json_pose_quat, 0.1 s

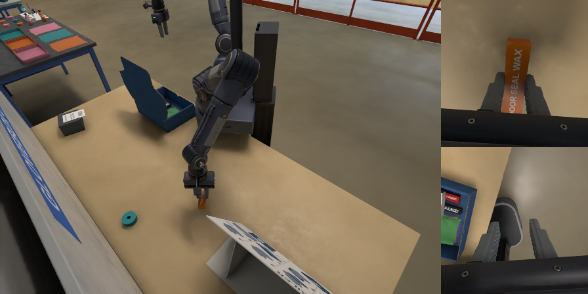R 445 -305 1148, 0 0 -100, -17 -98 0, 38. L 31 565 854, 0 1 -100, 99 15 0, 25. Base. Camera -198 1098 1675, 18 -69 -70, -98 -19 -6
{"right": {"position": [0.445, -0.305, 1.148], "rotation": [0.000, 0.996, -0.087, -0.002], "gripper": 0.038}, "left": {"position": [0.031, 0.565, 0.854], "rotation": [0.004, -0.652, -0.758, -0.001], "gripper": 0.025}, "base": [0.000, 0.000, 0.000]}

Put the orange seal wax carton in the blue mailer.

{"left": {"position": [0.034, 0.564, 0.878], "rotation": [0.000, -0.653, -0.757, -0.001], "gripper": 0.016}}
